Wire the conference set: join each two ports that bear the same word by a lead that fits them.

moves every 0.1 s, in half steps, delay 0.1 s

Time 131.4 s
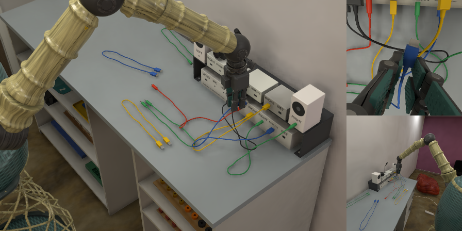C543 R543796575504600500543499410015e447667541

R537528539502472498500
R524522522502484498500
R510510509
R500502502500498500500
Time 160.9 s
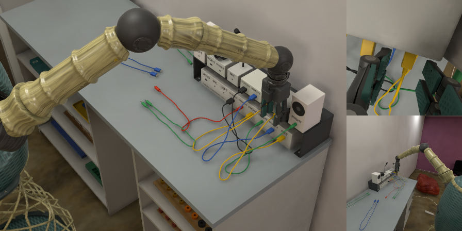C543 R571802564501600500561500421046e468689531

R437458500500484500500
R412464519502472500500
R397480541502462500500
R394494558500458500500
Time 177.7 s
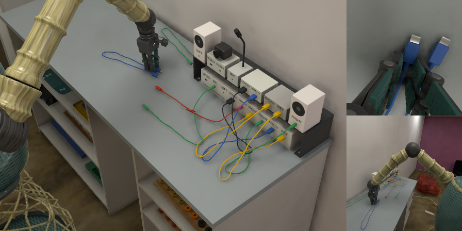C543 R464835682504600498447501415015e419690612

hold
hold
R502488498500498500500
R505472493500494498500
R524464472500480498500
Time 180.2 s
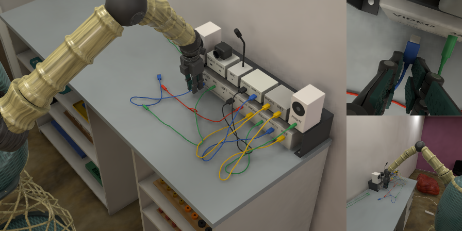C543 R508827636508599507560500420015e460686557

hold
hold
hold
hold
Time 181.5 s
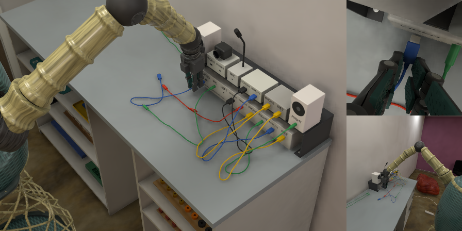C543 R509827639508599507561500421015e460687559

R505500505
hold
hold
R507500505
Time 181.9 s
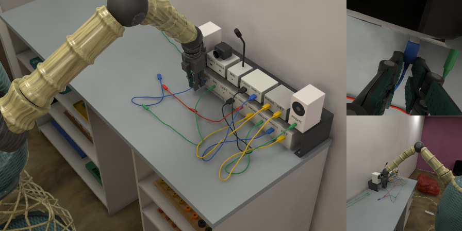C543 R510827640508599507561500421015e461688559

R512498510
R516498514
R516500514502500498500
R514500512
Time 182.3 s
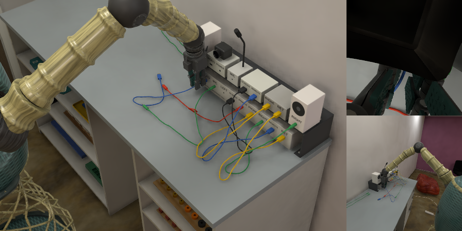C543 R511826641507600506561500421015e461689560

R512500510
R509500507
R505500503
R503500504
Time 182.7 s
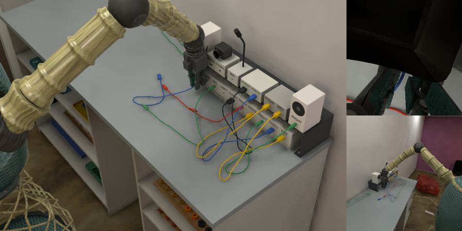C543 R511826641507600506561500421015e461689560

hold
hold
R503500504502500498531
hold
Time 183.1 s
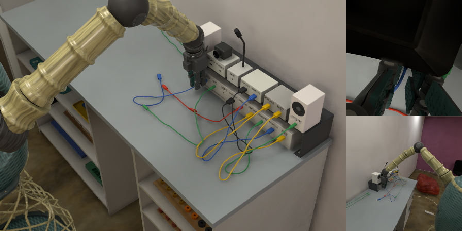C543 R511827641508599506561500421015e461688560

hold
R500500500
R495490497
R489478492
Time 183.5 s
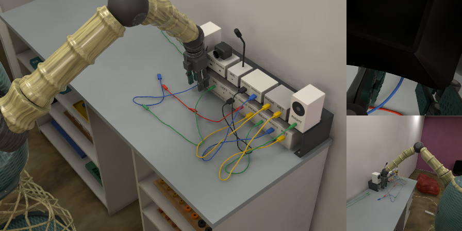C543 R512826641509599507561500421046e461688560

R468466491500508500500e478466487
R441456500500524500500e456450505
R420462519498542502500e432444542
R414478543498560502500e418456578
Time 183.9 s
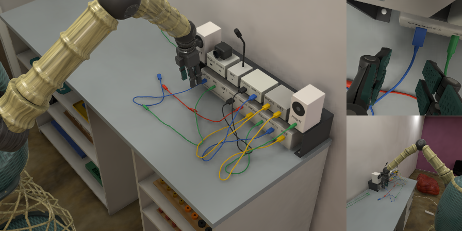C543 R503819640509599506551500414046e455681559

R419494560498570502500
R432500568499572504500
R454498575501574504500
R475500583501574504500
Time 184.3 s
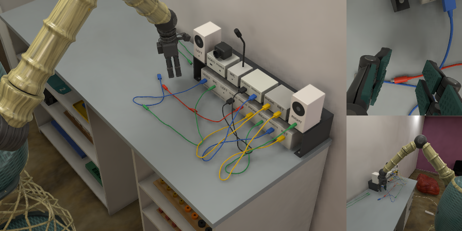C543 R487817654509600500501500400046e438674579

R501500595503572504500
R523500606502572502500e479558584
R542502607502570502500
R550506607502570502500
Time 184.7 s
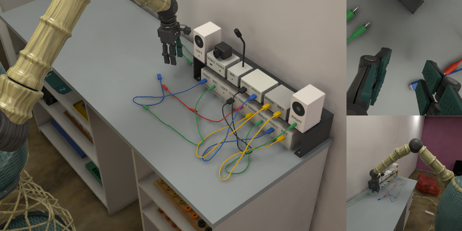C543 R489817675506600496448500415046e429683599

R548516597502566502500
R542534582502560500500
R529544554504548499500
R514542522504530499500
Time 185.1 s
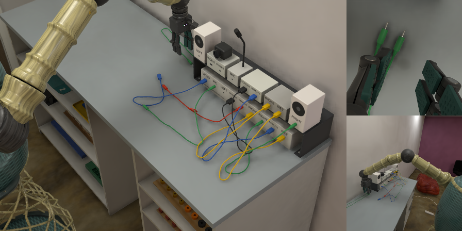C543 R499822694502600495414499448046e429704615

R505526503502514498500
R502510498
hold
R502500498
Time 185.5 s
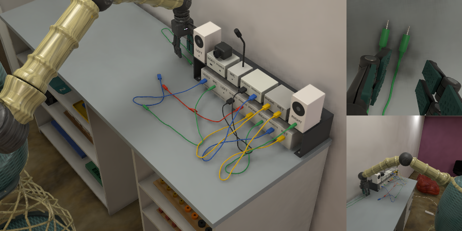C543 R499827696503600495410500457046e430711618

hold
hold
hold
R500498498
hold
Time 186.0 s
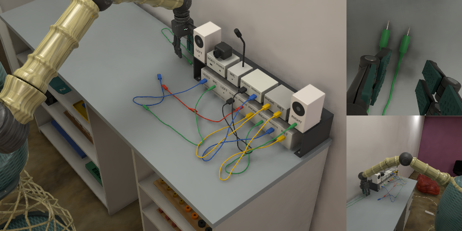C543 R500827696503600496410501457046e430710618

hold
R500500500
hold
R502502500500500500474
R506514501500498502500
R510526500
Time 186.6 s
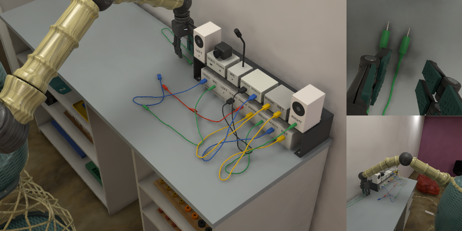C543 R500827696503600496410501457044e430710618

R510532500
R506532501502498500500
R500524502
R498518500500500500500
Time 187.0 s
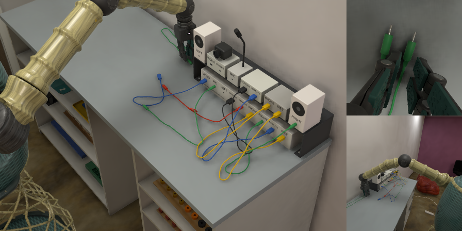C543 R502834696502600496410500456020e433715619

R500510500
R500504500
hold
hold
R500504500500500500480
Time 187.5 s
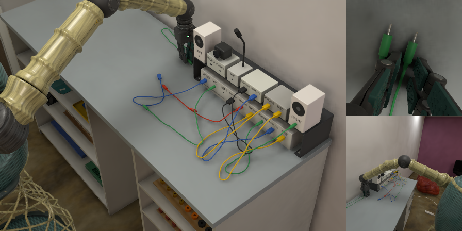C543 R502836696502600496410500456020e433717619

hold
hold
hold
hold
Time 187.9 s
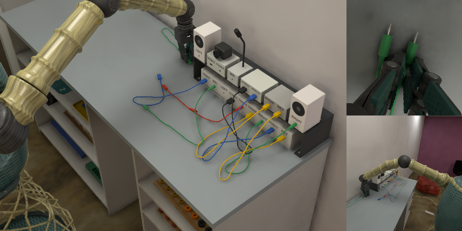C543 R502836696501600496410500456010e433717619

hold
R500484500
R502462498500498500500
R502428489500492498500e496450476
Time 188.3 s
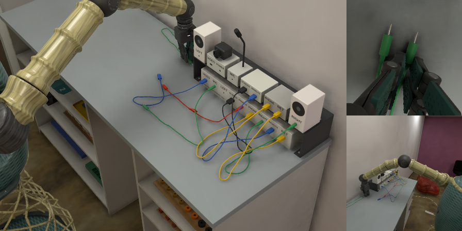C543 R502834696502600496410500455010e433716619

R502404477500486500500
R505386469500482500500
R504384463498478500500
R490392449498468500500
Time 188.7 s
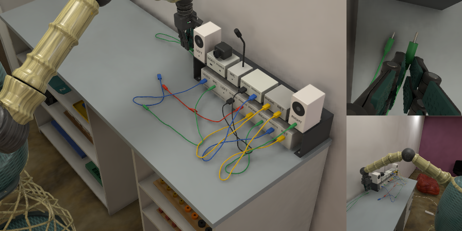C543 R503813690503600497416501446010e432702612

R473406432498458500500
R449436413498448498500
R435468403498440498500e481402412
R438492395496434501500e496416403
